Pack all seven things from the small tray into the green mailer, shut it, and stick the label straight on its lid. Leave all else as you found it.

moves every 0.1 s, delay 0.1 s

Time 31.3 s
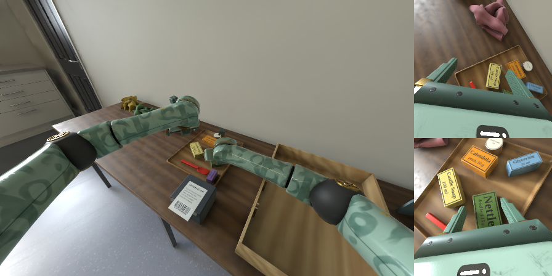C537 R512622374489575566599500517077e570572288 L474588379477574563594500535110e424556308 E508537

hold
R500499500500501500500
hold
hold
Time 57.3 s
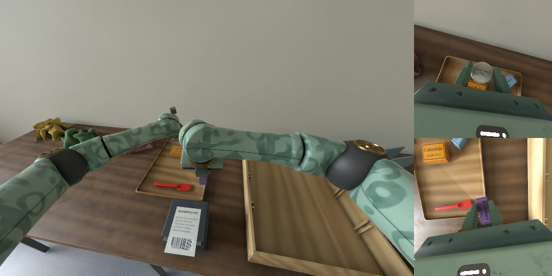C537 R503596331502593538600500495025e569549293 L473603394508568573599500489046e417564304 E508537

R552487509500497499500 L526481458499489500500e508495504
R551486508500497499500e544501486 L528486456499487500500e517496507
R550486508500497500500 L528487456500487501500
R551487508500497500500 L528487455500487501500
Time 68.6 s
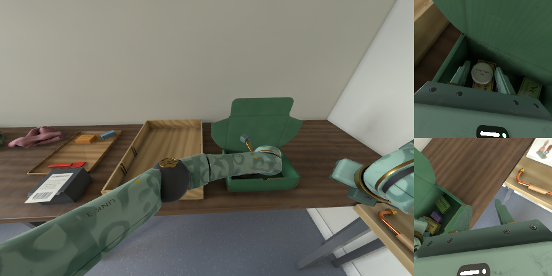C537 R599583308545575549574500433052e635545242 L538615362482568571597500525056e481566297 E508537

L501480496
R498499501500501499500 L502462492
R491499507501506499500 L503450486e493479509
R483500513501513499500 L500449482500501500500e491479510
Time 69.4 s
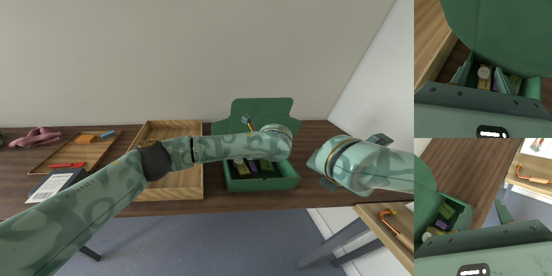C537 R591583314556573540559499419052e624539262 L532590354487568572598499518056e467558305 E508537

R478500516502517498500e458467535 L444495495500515501500
R478500516501516498500e455472531 L444496495499515501500
R476500516501516498500e456480527 L443496495499515500500
R478499515502515498500e458488523 L443495495500515500500
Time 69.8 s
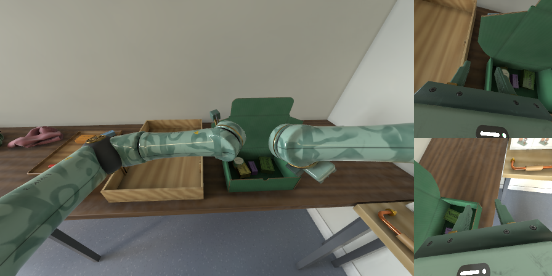C537 R581583321567570527538499407052e607526277 L510586352503567574600500497056e436559309 E508537

R485499509501510499500 L443495495500515500500
L444496495500515500500
L444495494500515500500
L444495494500515500500
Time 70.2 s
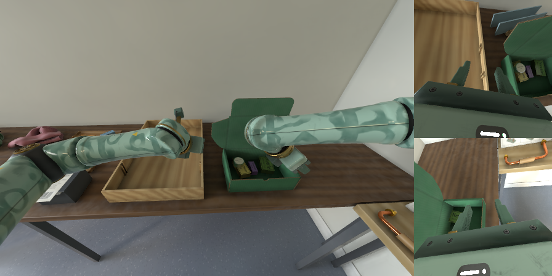C537 R575583326571568517523500403052e595523283 L487585350519567572597499475056e406559300 E508537

L444496495500515500500
L448496495500514500500
L466496496500509500500
hold
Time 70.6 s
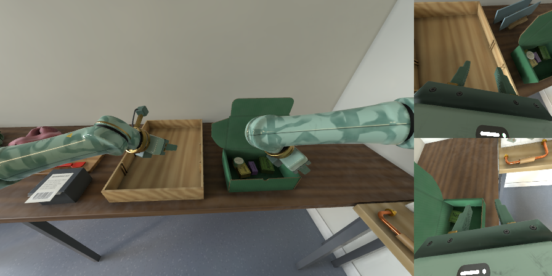C537 R575583326571568517524500403052e596523283 L464583348533567566590500456056e381555280 E508537

L500500500
hold
hold
B501503502
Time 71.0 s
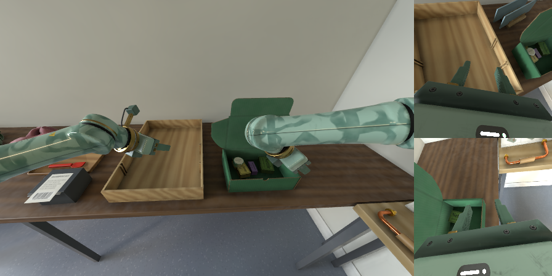C537 R575583326571568517524500403052e595523283 L461583347535567565588500453056e378554277 E508537

B503507504
B505512508
B507517511
B510522515
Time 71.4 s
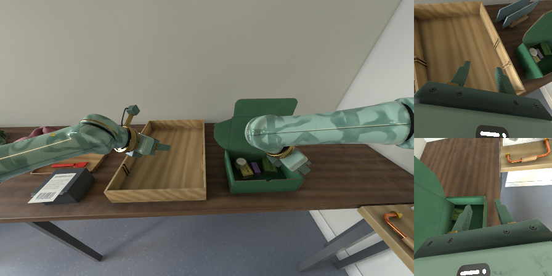C537 R575583326571568517524500403052e595523283 L461583347535567565588500453056e378554277 E508537

B512527518
B513532521
B515537523
B516540526
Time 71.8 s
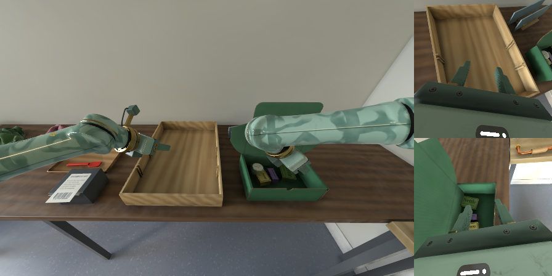C537 R575583326571568517524500403052e595523283 L461583347535567565588500453056e378554277 E508537

B518544528
B519547531
B520550532
B521553535
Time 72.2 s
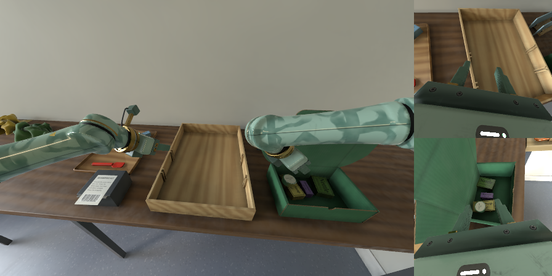C537 R575583326571568517524500403052e595523283 L461583347535567565588500453056e378554277 E508537

B522555536
B523557537
B523558537
B523559538
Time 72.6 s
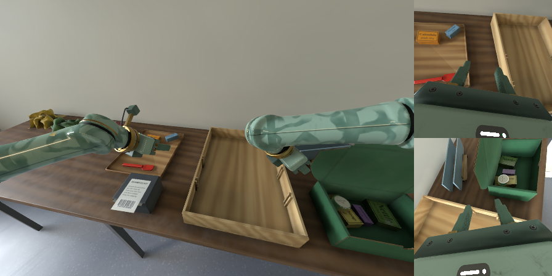C537 R575583326571568517524500403052e596523283 L461583347535567565588500453056e378554277 E508537

B523559538
B523558538
B523557537
B522557536
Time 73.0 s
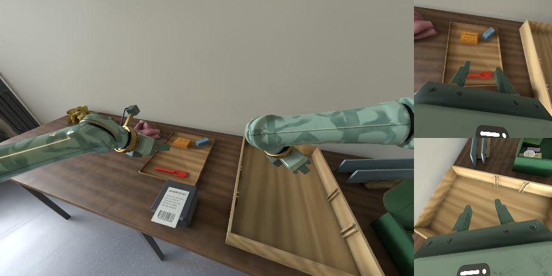C537 R575583326571568517524500403052e596523283 L461583347535567565588500453056e378554277 E508537

B522555536
B521553535
B520550533
B519548530
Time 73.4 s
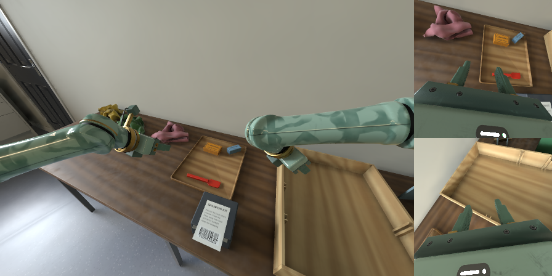C537 R575583326571568517524500403052e596523283 L461583347535567565588500453056e378554277 E508537

B518544528
B517541526
B515536524
B513532521
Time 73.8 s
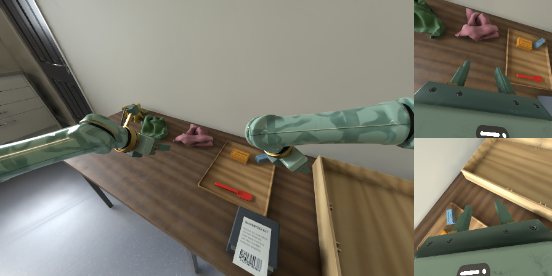C537 R575583326571568517524499403052e596523283 L461583347535567565588500453056e379554277 E508537

B511527518
B509522515
B507517512
B505512508
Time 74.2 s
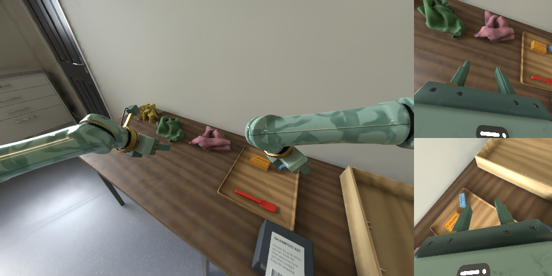C537 R575583326571568517524500403052e596523283 L461583347535567565588500453056e378554277 E508537

B503507504
hold
hold
hold
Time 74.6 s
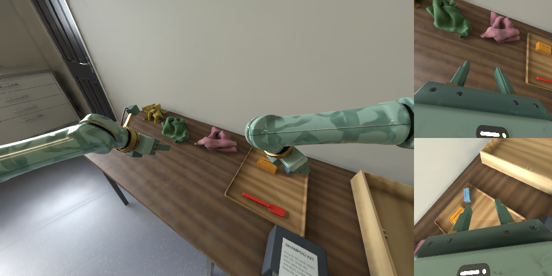C537 R575583326571568517524500403052e596523283 L461583347535567565588500453056e378554277 E508537

hold
hold
R505506519
R510512539
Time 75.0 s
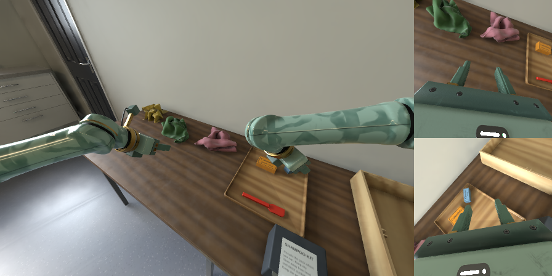C537 R575583326571568517524500403052e596523283 L461583347535567565588500453056e378554277 E508537

R512516549
R512515550501499500500
R512514549
R512514545
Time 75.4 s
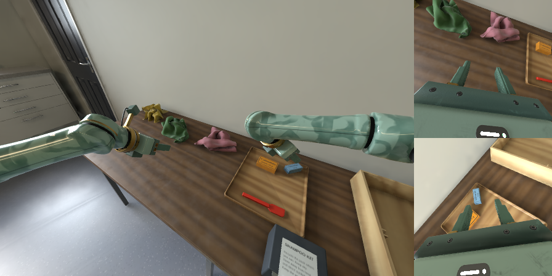C537 R580589343571568516523499403052e593536287 L461583347535567565588500453056e378554277 E508537

R508509529
R503503512
hold
hold
